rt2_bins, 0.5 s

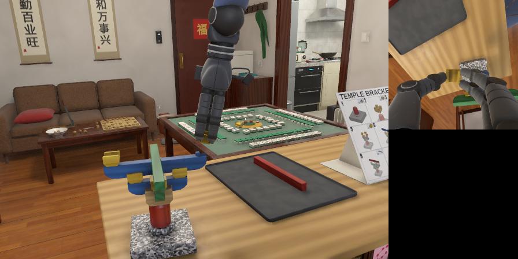R 712 184 229, 11 16 -98, -91 41 -3, 27, tips 0 -26 176, 15 24 178, -15 24 178. Base. Camera 61 411 430, 92 -28 -27, -30 -95 -4

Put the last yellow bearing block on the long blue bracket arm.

0 85 157 148 102 152 180 234 128 128 128 128 128 128 128 128 128 128 128 128
